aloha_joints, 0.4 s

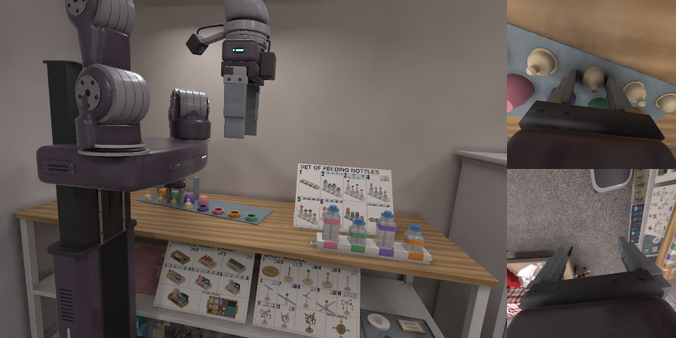R joints 12 -9 19 116 0 54 -12, 329 -246 441, 0 0 -100, 0 100 0, 94. L joints 122 81 14 52 0 32 -35, -196 601 25, 0 0 -100, -100 5 0, 56. Torso joints 864. Base. Camera 424 -680 455, -16 97 -17, 98 18 5
[2.125, 1.421, 0.251, 0.912, -0.004, 0.558, -0.605, 0.60, 0.216, -0.159, 0.339, 2.018, 0.000, 0.944, -0.216, 1.00, 0.864, 0.000, 0.000, 0.000]

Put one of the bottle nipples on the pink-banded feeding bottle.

[2.125, 1.422, 0.250, 0.910, -0.004, 0.562, -0.605, 0.33, 0.215, -0.159, 0.339, 2.018, 0.000, 0.944, -0.215, 1.00, 0.864, 0.000, 0.000, 0.000]
